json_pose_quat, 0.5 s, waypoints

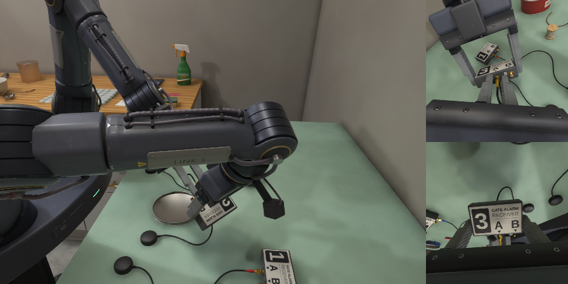R 547 -82 105, -42 30 -86, -57 -82 0, 84. L 520 -65 122, 66 -45 -60, -72 -62 -32, 15. Camera 640 -515 467, -18 87 -46, 98 21 1
{"right": {"position": [0.547, -0.082, 0.105], "rotation": [0.082, -0.919, 0.287, 0.256], "gripper": 0.084}, "left": {"position": [0.520, -0.065, 0.122], "rotation": [0.042, 0.781, -0.435, 0.447], "gripper": 0.015}}

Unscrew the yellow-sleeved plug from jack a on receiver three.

{"right": {"position": [0.548, -0.081, 0.106], "gripper": 0.072}, "left": {"position": [0.521, -0.066, 0.122], "rotation": [-0.194, 0.448, -0.772, 0.408]}}
